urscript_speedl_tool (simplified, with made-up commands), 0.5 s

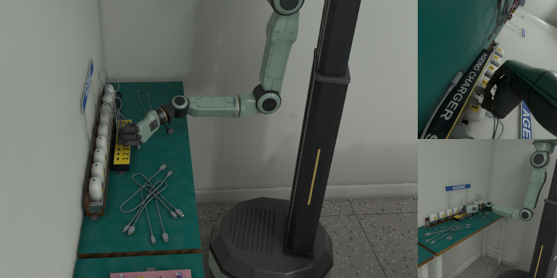R -303 1041 1541, -98 21 2, -2 0 -100, 0, tips 22 47 129, 25 64 131, 8 54 75, -14 52 67. Base. Camera 1114, 2 56 83, 100 -4 0

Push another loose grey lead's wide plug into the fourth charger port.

speedl(in_tool([0.024, -0.003, 0.009, 0.00, 0.00, 0.00]), a=5)
rq_move(255)
set_thumb([0.002, 0.015, -0.011])
set_index([0.003, -0.014, -0.011])
set_middle([0.000, 0.000, 0.000])
set_ring([0.000, 0.000, 0.002])
set_base([0.000, 0.000, 0.000])
